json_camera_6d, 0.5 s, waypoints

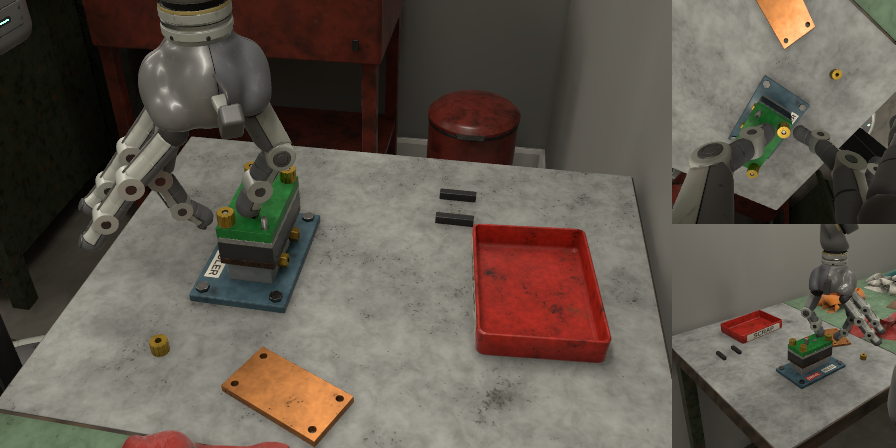R -110 -21 705, 2 80 61, -95 21 -24, 23, tips 0 -24 175, 30 124 157, 0 22 178, -30 122 160. Base. Camera 512, -3 -80 -60
{"arm": {"position": [-0.110, -0.021, 0.705], "rotation": [0.314, 0.569, -0.760, -0.949, 0.208, -0.236], "gripper": 0.023, "thumb": [0.000, -0.024, 0.175], "index": [0.030, 0.124, 0.157], "middle": [0.000, 0.022, 0.178], "ring": [-0.030, 0.122, 0.160]}, "base": [0.000, 0.000, 0.000]}

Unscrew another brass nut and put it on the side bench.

{"arm": {"position": [-0.110, -0.021, 0.706], "rotation": [-0.399, 0.562, -0.725, -0.917, -0.223, 0.332], "gripper": 0.000, "thumb": [0.000, -0.016, 0.174], "index": [0.030, 0.122, 0.159], "middle": [0.000, 0.010, 0.175], "ring": [-0.030, 0.123, 0.158]}, "base": [0.000, 0.000, 0.000]}
